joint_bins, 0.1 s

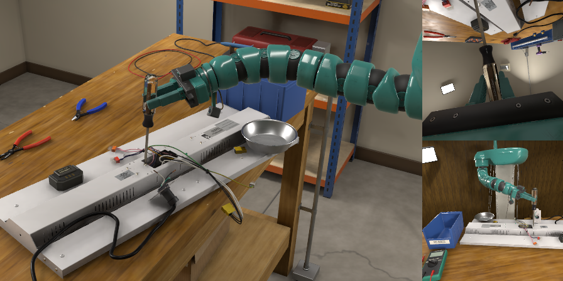R joints -43 29 -2 2 65 -16 -72, 561 584 222, -4 96 -26, -100 -6 -5, 25. Torso joints 696. Camera -632 849 808, 82 -29 -49, -31 -95 3

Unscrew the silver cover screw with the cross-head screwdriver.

129 127 127 129 125 128 132 1 128
